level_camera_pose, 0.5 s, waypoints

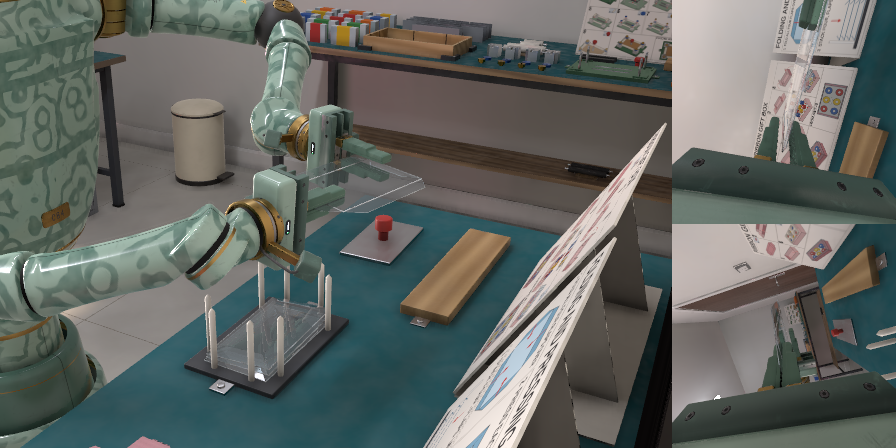R 4 370 918, 66 1 75, -6 100 3, 0. L 68 369 1035, 74 6 -67, -5 100 3, 15. Base. Camera 583, 1 41 91, 100 -2 0
R501593480566501575494600503000 L517592509574506433495600503015 B500500500

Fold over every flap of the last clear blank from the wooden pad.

L509592511574505433495600503020
